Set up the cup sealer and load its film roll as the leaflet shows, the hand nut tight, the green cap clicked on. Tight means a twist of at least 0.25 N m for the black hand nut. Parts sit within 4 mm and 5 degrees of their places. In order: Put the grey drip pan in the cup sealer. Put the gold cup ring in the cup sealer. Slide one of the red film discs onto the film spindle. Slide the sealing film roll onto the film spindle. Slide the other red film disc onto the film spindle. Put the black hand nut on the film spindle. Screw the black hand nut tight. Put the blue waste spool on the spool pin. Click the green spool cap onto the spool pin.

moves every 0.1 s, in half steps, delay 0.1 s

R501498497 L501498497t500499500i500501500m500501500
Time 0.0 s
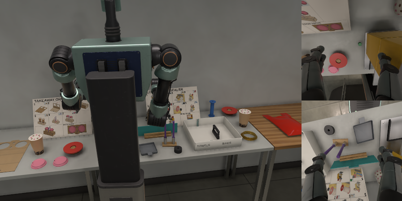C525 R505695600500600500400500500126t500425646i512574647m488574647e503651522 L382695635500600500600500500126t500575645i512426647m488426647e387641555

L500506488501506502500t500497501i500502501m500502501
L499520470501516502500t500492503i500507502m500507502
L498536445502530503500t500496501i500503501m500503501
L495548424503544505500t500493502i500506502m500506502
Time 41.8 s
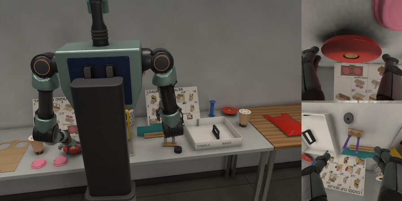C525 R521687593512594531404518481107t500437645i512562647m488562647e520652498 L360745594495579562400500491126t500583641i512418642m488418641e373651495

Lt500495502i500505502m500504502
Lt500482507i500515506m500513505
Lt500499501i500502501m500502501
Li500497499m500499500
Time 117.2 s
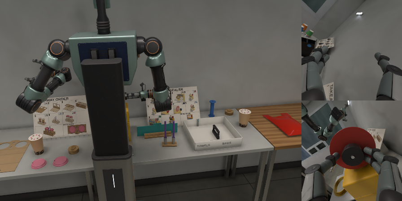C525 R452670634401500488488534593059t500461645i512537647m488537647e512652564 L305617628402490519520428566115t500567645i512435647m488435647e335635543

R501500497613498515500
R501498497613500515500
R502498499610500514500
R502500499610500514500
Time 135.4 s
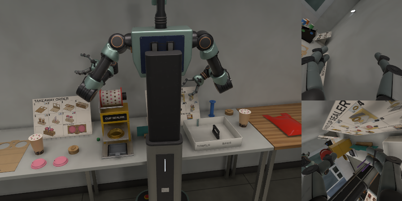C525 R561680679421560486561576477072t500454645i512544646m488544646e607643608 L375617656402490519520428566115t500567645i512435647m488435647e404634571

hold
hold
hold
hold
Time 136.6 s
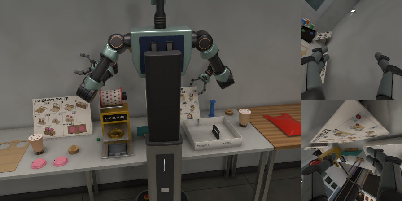C525 R585684690444582491580552471072t500454645i512544646m488544646e614637617 L375617656402490519520428566115t500567645i512435647m488435647e405635571

R610510538502514452500
R607510544503514450500
R603512549505514446500
R580528550506512450500
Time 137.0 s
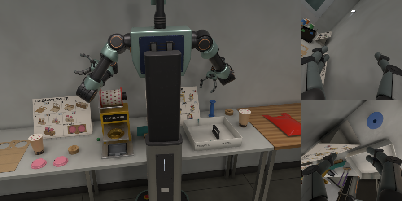C525 R609687700475597497590522463072t500454645i512544646m488544646e614634624 L375617656402490519520428566115t500567645i512435647m488435647e405635571

R556544544505508460500
R527548526504504475500
R509544507
R501528497
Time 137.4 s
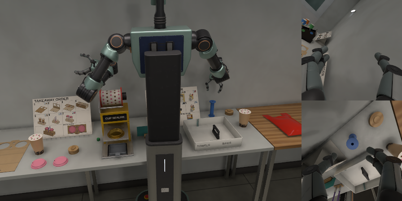C525 R620695708498600499591501458072t500454645i512544646m488544646e608635629 L375617656402490519520428566115t500567645i512435647m488435647e405635571

R498510497
hold
hold
R499498498499500498500
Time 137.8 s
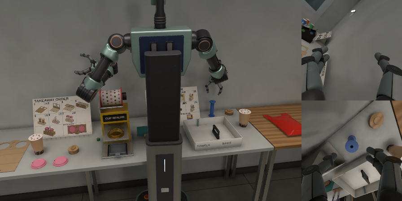C525 R620699707499600500591501458072t500454645i512544646m488544646e607636629 L375617656402490519520428566115t500567645i512435647m488435647e405635571

hold
hold
R501498497
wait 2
R502498499
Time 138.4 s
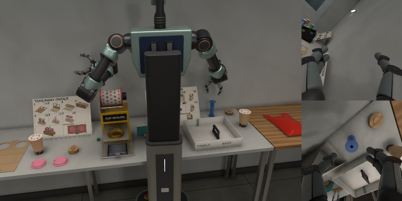C525 R620699707500600500591500458072t500454645i512544646m488544646e606636629 L375617656402490519520428566115t500567645i512435647m488435647e405635571

hold
hold
hold
R500516496t500501500i500499500m500499500
R499538494t500510500i500493500m500493500
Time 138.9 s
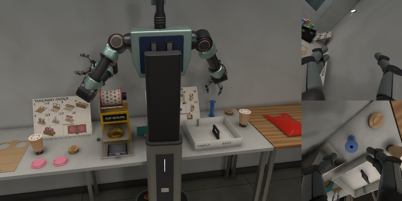C525 R620699708500600500591500458072t500454645i512544646m488544646e606636630 L375617656402490519520428566115t500567645i512435647m488435647e405635571

R499552494t500504500i500497500m500496500
R498556497503500501500t500508500i500493500m500493500
R498550497t500499500i500499500m500500501
R500542496i500501500m500501500
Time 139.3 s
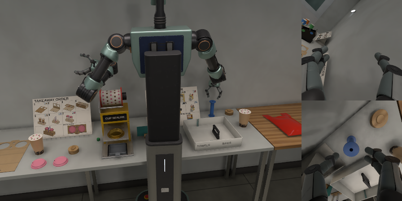C525 R620709707500600500591500458061t500461645i512539647m488539646e604637630 L375617656402490519520428566115t500567645i512435647m488435647e405635571

R499532498i500502500
R499524498
R499512498
hold
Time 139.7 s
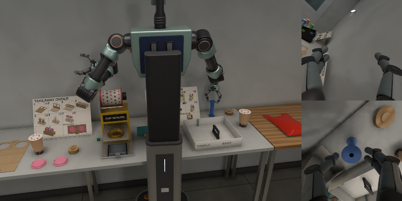C525 R620717707500600500591500458063t500460645i512539646m488539647e601637632 L375617656402490519520428566115t500567645i512435647m488435647e405635571

R501498497
hold
Rt500504500i500496500m500496500
Rt500505500i500495500m500495500
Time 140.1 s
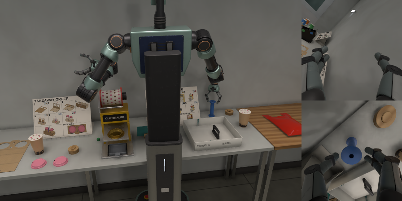C525 R620718707500600501591500458063t500460645i512539646m488540646e601637632 L375617656402490519520428566115t500567645i512435647m488435647e405635571

Rt500505500i500495500m500495500
Rt500505500i500495500m500495500
Rt500505500i500495500m500495500
Rt500505500i500495500m500495500
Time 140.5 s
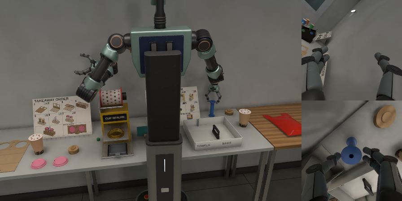C525 R620718707500600501591500458053t500465645i512534647m488534647e601637632 L375617656402490519520428566115t500567645i512435647m488435647e405635571

Rt500505500i500495500m500495500
Rt500499500i500495500m500499500
Rt500501500i500499500
Rt500513497i500492498m500491498
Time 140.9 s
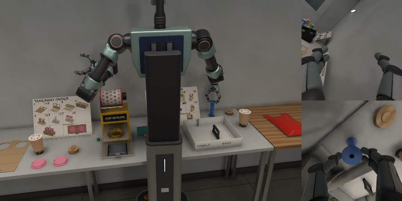C525 R620718707500600501591500458047t500467646i512529647m488531647e601637632 L375617656402490519520428566115t500567645i512435647m488435647e405635571

Rt500526492i500484495m500482495
Rt500533487i500477492m500475492
R499496498t500531488
R499484498t500531488i500476493m500474492
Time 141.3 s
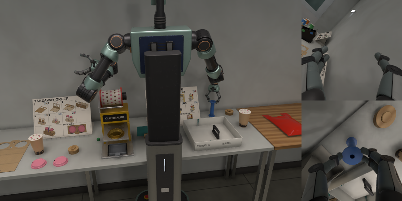C525 R620718707500600501591500458042t500471645i512528646m488531646e601637632 L375617656402490519520428566115t500567645i512435647m488435647e405635571

R500470500
R502452499
R500436493498500501500
R497422471494498510500
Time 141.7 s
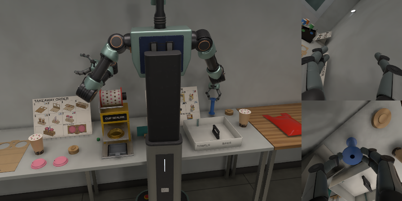C525 R620711707500600501591500458042t500471645i512528646m488531646e603637630 L375617656402490519520428566115t500567645i512435647m488435647e405635571

R494420443488494519500
R484436414481488532500
R471456399476482542500
R445472402478482550500
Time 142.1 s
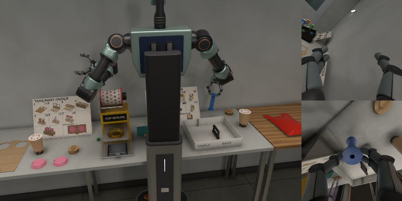C525 R617696693484598490592511463042t500471645i512528646m488531646e613635622 L375617656402490519520428566115t500567645i512435647m488435647e405635571

R418484418484484556500
R398498444494488557500
R382504460499494558500
R375508469502498559500
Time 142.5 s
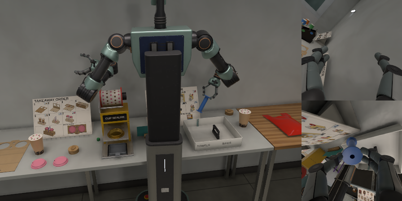C525 R595694677446581479583548471042t500471645i512528646m488531646e617636611 L375617656402490519520428566115t500567645i512435647m488435647e405635571

R378508470503500556500
R382506469506502554500
R395502471508504549500
R416502475504504539500
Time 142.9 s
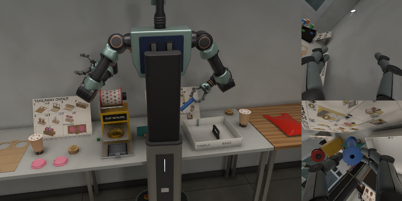C525 R572695672421559481562574473042t500471645i512528646m488531646e611641607 L375617656402490519520428566115t500567645i512435647m488435647e405635571

R444502484503502526500
R473500493504502514500
hold
R501498497
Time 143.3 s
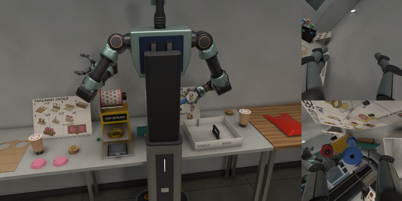C525 R562695669412545484548584474042t500471645i512528646m488531646e605644603 L375617656402490519520428566115t500567645i512435647m488435647e405635571

hold
hold
B496505500
B489514500
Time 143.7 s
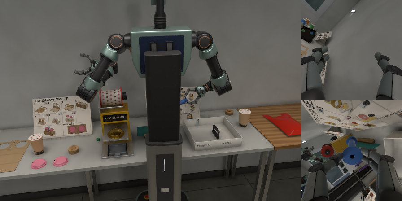C525 R562695669412545484548584474042t500471645i512528646m488531646e605644602 L375617656402490519520428566115t500567645i512435647m488435647e404635571

B482525500
R492494491500500500500 B475534501
B469541501
B465546501
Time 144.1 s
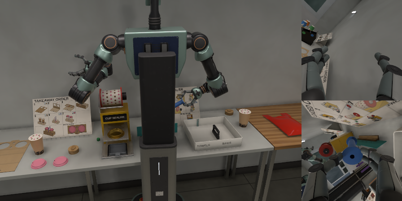C525 R551695660412545484548584474042t500471645i512528646m488531646e596644595 L364617647402490518520428566115t500567645i512435647m488435647e395634564

B462550501
B461552501
B462551501
B463549501
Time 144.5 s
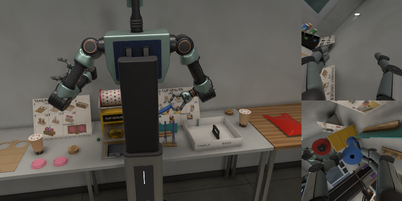C525 R529695643412545484548584474042t500471645i512528646m488531646e576644580 L342617629402490518519428566115t500567645i512435647m488435647e375635547

B466544501
B472538501
B478529501
B485520500
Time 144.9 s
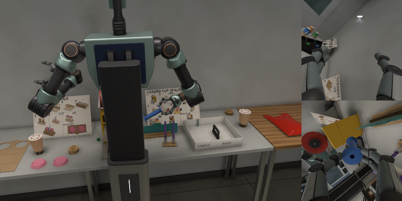C525 R510694629412545484548584474042t500471645i512528646m488531646e557644565 L323617614402491518519427566115t500567645i512435647m488435647e357635532

B493509500
hold
hold
hold
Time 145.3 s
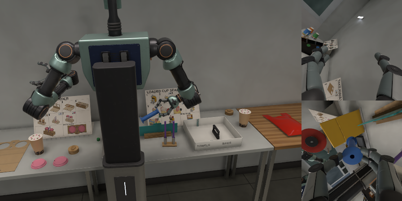C525 R508695626412545483548584474042t500471645i512528646m488531646e552644561 L321617611402490518519428566115t500567645i512435647m488435647e352635527

hold
hold
hold
hold
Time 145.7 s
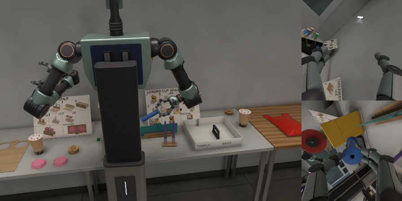C525 R508695626412545483548584474042t500471645i512528646m488531646e552644561 L321617611402490518519428566115t500567645i512435647m488435647e352635527

hold
hold
R489488490500500512500
R475474477500500523500
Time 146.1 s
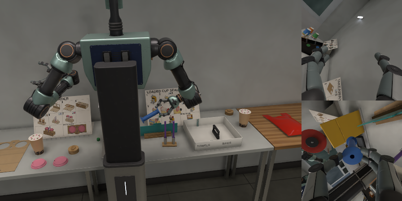C525 R508695626412544483547584474042t500471645i512528646m488531646e552644561 L321617612402490518519428566115t500567645i512435647m488435647e352635527

R463458464501502537500
R453446460501504546500
R448440459502504547500
R448444466502504543500
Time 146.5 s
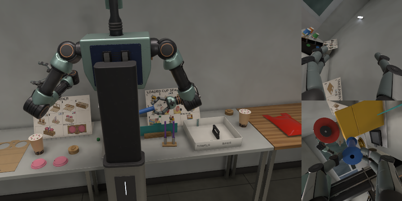C525 R499685619403518485522594474042t500471645i512528646m488531646e550645555 L321617611402490518519428566115t500567645i512435647m488435647e352635527

R453462474502504531500
R463480485500502516500
R480492493
R494496497499500503500
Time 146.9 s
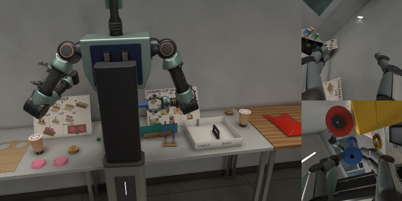C525 R490677615401500487503597474042t500471645i512528646m488531646e545647549 L321617612402490518519428566115t500567645i512435647m488435647e352635527

hold
hold
hold
hold
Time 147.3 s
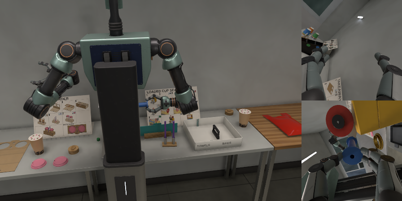C525 R489677615401499487503597474042t500471645i512528646m488531646e545648549 L321617612402490518519428566115t500567645i512435647m488435647e352635527

R499498498
R495500499
R489500497
R489498497502498499500
R489498497
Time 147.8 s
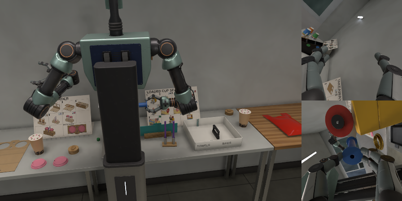C525 R488677615401500487503597474042t500471645i512528646m488531646e544648549 L321617612402490518519428566115t500567645i512435647m488435647e352635527

R489498497500498500500
R489498497499498498500
R489498497
R489498497
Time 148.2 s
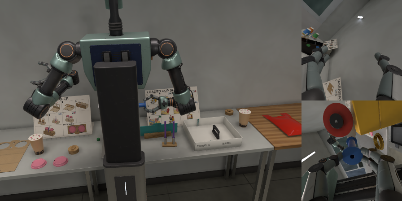C525 R486677615401501486505597475042t500471645i512528646m488531646e542648549 L321617612402490518519428566115t500567645i512435647m488435647e352635527

R488498495
R488498495
R491500496
R491500496
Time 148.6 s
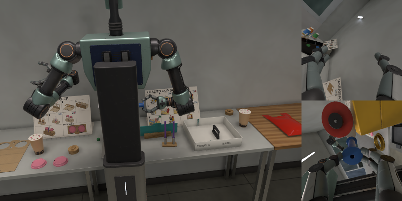C525 R483677614401501486505597474042t500471645i512528646m488531646e540649548 L321617612402490518519428566115t500567645i512435647m488435647e352635527

R489498497
R489498497
R488498495
hold
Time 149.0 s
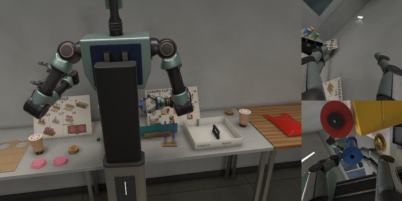C525 R481678614401501486505597474042t500471645i512528646m488531646e538650548 L321617612402490518519428566115t500567645i512435647m488435647e352635527

R501498497
hold
hold
hold
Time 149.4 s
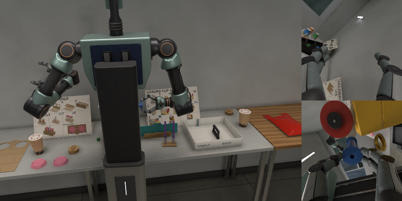C525 R481677614401501486505597474042t500471645i512528646m488531646e538650548 L321617612402490518519428566115t500567645i512435647m488435647e352635527

hold
hold
R506498499
R511498498
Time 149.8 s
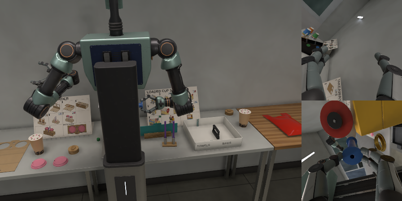C525 R481677614401501486505597474042t500471645i512528646m488531646e538650548 L321617612402490518519428566115t500567645i512435647m488435647e352635527

R509498499
hold
hold
hold
R501498497
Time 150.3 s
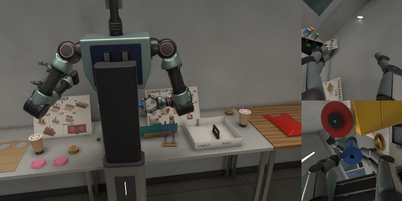C525 R482677614401501486505597474042t500471645i512528646m488531646e539649548 L321617612402490518519428566115t500567645i512435647m488435647e352635527

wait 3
R498498497
R495498496501498502500t500530489i500475492
R491498496
R489498497
R492498498
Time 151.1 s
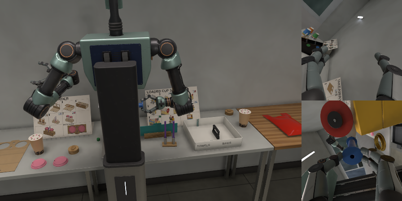C525 R481677614401500485504597475042t500471645i512528646m488531646e538650548 L321617612402490518519428566115t500567645i512435647m488435647e352635527

hold
R501498497
hold
hold
R488498495
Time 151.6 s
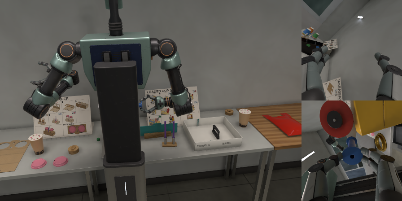C525 R480677614401501485504597475042t500471645i512528646m488531646e538650548 L321617612402490518519428566115t500567645i512435647m488435647e352635527

R468498493
R448498491
R436498489
R431498489
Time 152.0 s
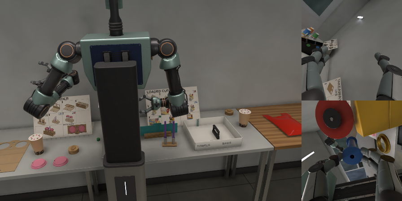C525 R470677612401500485504597475042t500471645i512528646m488531646e530651546 L321617612402490518519428566115t500567645i512435647m488435647e352635527

R429498490
R431498489498502501500
R433500488
R443500489
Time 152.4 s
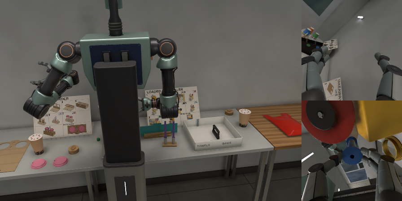C525 R456677611401500486504596474042t500471645i512528646m488531646e519652544 L321617612402490518519428566115t500567645i512435647m488435647e352635527

R459498494
R474498495
R481498495
R491498496
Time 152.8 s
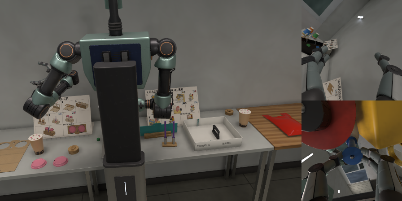C525 R448677609401500486504596474042t500471645i512528646m488531646e510652543 L321617612402490518519428566115t500567645i512435647m488435647e352635527

R496498498
R501498497
R501498497500500500500
Rt500528489i500477492m500475492 Lt500499500m500501500
Rt500514496i500488497m500488497 L500512500497500495500t500490500i500509500m500509500
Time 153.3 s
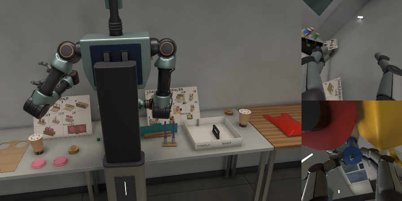C525 R447677609401500486504596474042t500471645i512528646m488531646e509652542 L321617612402490518519428566115t500567645i512435647m488435647e352635527

R499498498t500499500i500500501m500500501 L499534505493502488500t500488500i500512500m500512500
Rt500499500i500502500m500502500 L498564513489502477500t500490500i500512500m500512500
R502498499t500498500i500503500m500503500 L498592517484502468500t500494500i500512500m500512500
R503498498t500497500i500503500m500503500 L504608519482504462500t500496500i500512500m500512500
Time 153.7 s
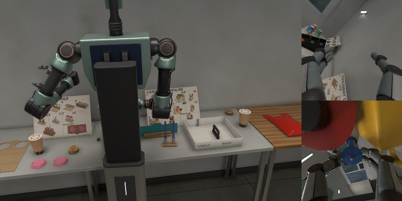C525 R447677609401500486504596474046t500468645i512530647m488533647e509652543 L320627614402504519511430571091t500555645i512447647m488448647e355638528

Rt500491500i500509500m500508500 L510616517482504457500t500495500i500512500m500512500
R516498500m500506500 L520616514484504456500t500493500i500512500m500512500
R533498501i500506500 L528616512485504455500t500491500i500512500m500512500
R558504501501500497500 L537614508485504455500t500491500i500512500m500511500
